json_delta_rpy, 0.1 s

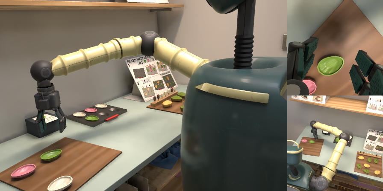R 745 105 111, 0 -1 -100, -84 -55 0, 70. Base. Camera -109 654 514, 56 -78 -29, -82 -57 -5

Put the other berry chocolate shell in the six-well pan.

{"arm": {"position": {"x": -8.8, "y": 26.6, "z": -0.2}, "rotation": {"roll": 0.1, "pitch": 0.1, "yaw": -5.2}}}
